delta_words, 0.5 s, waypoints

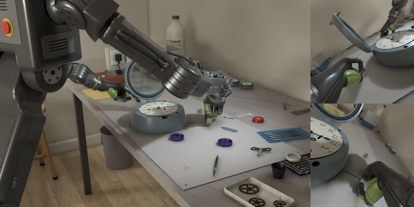R 172 555 1344, -9 100 3, 5 -3 100, 4, tips 18 33 107, 18 61 108, 6 43 74, -10 40 66, -22 39 59. L -149 528 1491, 36 93 -9, -88 31 -36, 0, tips 33 -78 94, 29 -110 122, 5 -40 64, -10 -38 59, -22 -37 54. Base. Camera 554, -1 33 94, 100 4 0

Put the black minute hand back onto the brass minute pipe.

R left 9 down 3 away 6 ccw 2 close 1t500500500i500500500m500500500r500500500l500500500 L right 0i500501500m500501501r500500500l501500501 B500500500
